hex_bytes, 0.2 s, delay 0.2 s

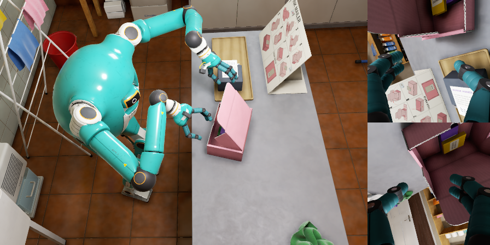R -8 1192 745, 69 71 -12, 46 -30 84, 70, tips 0 -44 146, 12 43 147, -12 43 146. L 100 1188 986, 57 74 -36, -62 68 40, 86, tips 0 52 145, 12 -50 147, -12 -51 147. Base. Camera 1386, -6 84 54, 100 7 0

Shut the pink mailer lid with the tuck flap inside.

7BF96772A84D967A3C71A80080080080080080080080080078E6BB88D6B08D741151D800800800800800800800800800800800800
